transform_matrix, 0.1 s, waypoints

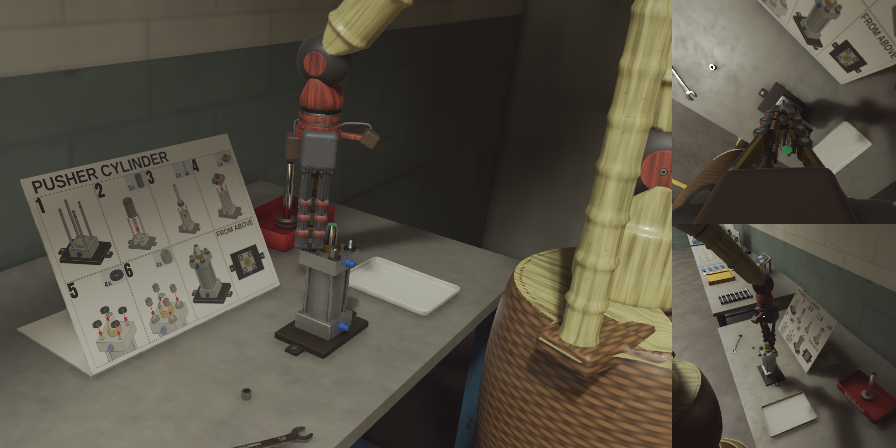R 428 274 181, 1 0 -100, 87 -49 1, 12. Base. Camera -470 909 641, 74 -56 -37, -58 -81 9
matrix: 0.488 0.873 0.008 0.428 0.873 -0.488 0.003 0.274 0.006 0.006 -1.000 0.181; gripper: 0.012
base: 0.000 0.000 0.000

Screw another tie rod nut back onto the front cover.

matrix: 0.503 0.864 0.013 0.430 0.864 -0.503 0.007 0.277 0.012 0.008 -1.000 0.181; gripper: 0.022
base: 0.000 0.000 0.001
